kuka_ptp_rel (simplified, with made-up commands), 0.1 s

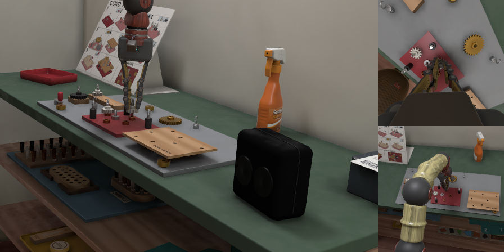R joints -7 16 27 83 0 54 -56, 633 78 77, -1 0 -100, 89 -45 -1, 14. Torso joints 294. Base. Camera 68 -1362 435, 44 86 -26, 89 -44 7

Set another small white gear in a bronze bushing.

PTP_REL {A1 0.00, A2 0.14, A3 0.08, A4 -0.02, A5 0.00, A6 -0.19, A7 0.00}
GRIP(7.8)
